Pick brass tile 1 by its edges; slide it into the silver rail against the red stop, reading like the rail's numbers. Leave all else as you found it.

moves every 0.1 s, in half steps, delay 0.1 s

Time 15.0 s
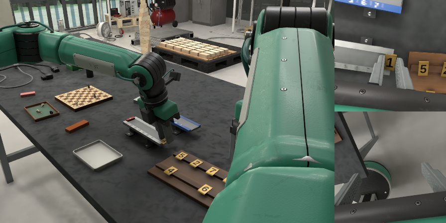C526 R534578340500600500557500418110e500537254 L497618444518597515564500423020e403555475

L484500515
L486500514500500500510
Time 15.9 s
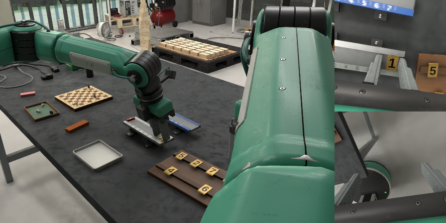C526 R534578340500600500557500418110e500537254 L495618448517597516565501424030e401554477

L480500523504498502512
L472500529505498503500
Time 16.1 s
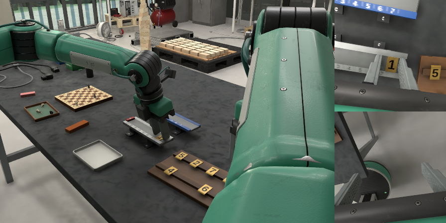C526 R534578340500600500557500418110e500537254 L493618450516597518565503424041e399554478

L472500532505498503513
L470500534504498505500
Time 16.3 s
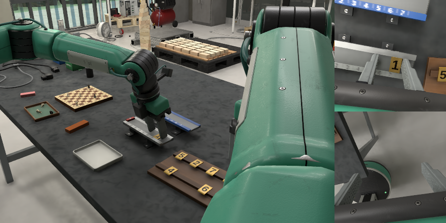C526 R534578340500600500557500418110e500537254 L490618453515597519565505424055e397553480

L470500534504498505511
L469500532505498503500
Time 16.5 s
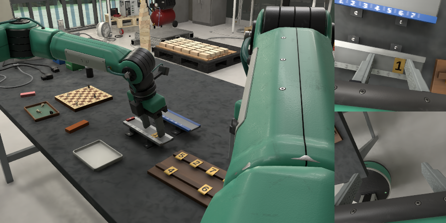C526 R534578340500600500557500418110e500537254 L488618456514597520566507425066e394553482

L469500532507498505510
L472500532507498505500
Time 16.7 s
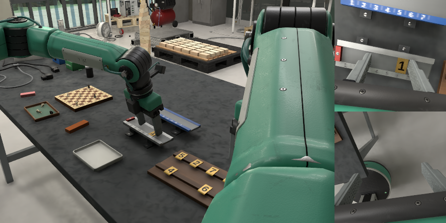C526 R534578340500600500557500418110e500537254 L485617460512597522566508425077e392552483

L475500530507498505505
L474500528
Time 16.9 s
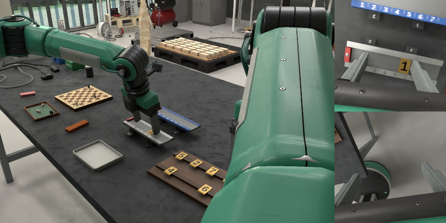C526 R534578340500600500557500418110e500537254 L482617462511597524566510426083e390552484

L477502526
L477502526
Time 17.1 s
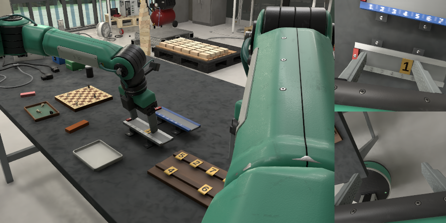C526 R534578340500600500557500418110e500537254 L480617465511596524566511426083e388552486

L479502525
L477502526
